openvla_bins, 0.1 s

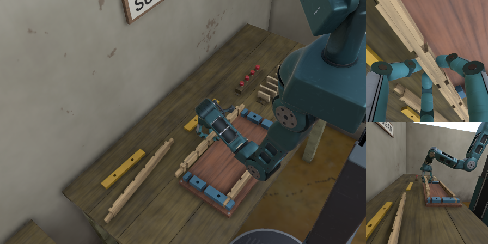R 112 52 1450, 7 64 76, -19 76 -62, 21, tips 0 -16 149, 21 12 152, -14 8 149. Base. Camera 1260, -7 -64 -77

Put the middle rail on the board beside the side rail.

142 133 125 126 128 126 10 128 128 128 128 128 128 128 128 128 128 128 128
